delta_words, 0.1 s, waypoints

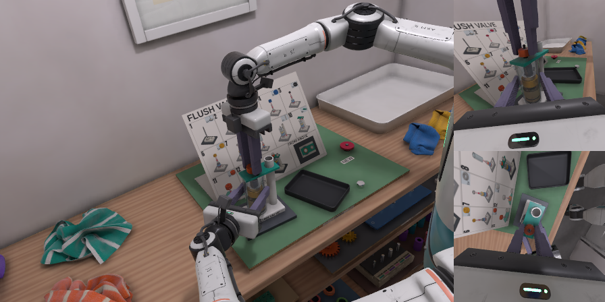R -11 489 656, 0 100 0, 59 0 -81, 27. L -13 567 655, 41 20 89, 91 0 -42, 56. Base. Camera 682, -9 55 83, 99 15 0

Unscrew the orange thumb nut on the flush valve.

R away 1 ccw 32 close 27 L left 1 down 8 near 1 tipnear 1 close 4 B500500500
